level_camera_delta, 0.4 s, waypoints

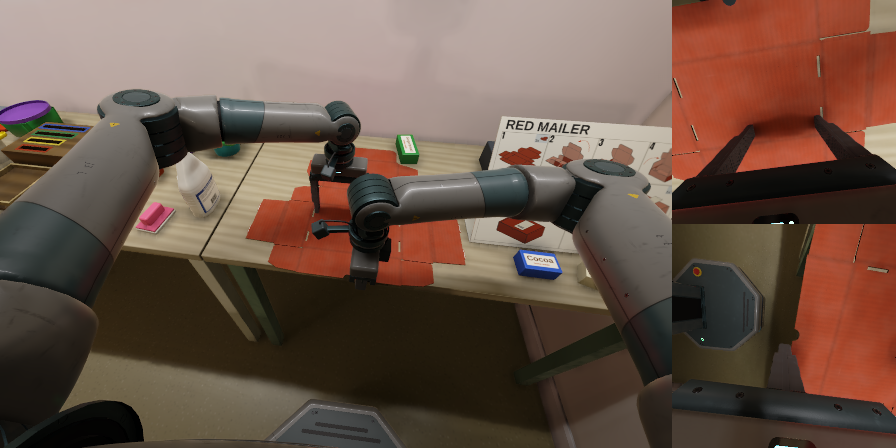R 56 559 300, 0 100 0, 15 0 99, 0. L 8 554 525, 0 100 0, -99 0 14, 111. Base. Camera 1349, 0 76 65, 100 0 0

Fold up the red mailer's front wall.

R501482510502500499500 L498508500500500500501 B500500500
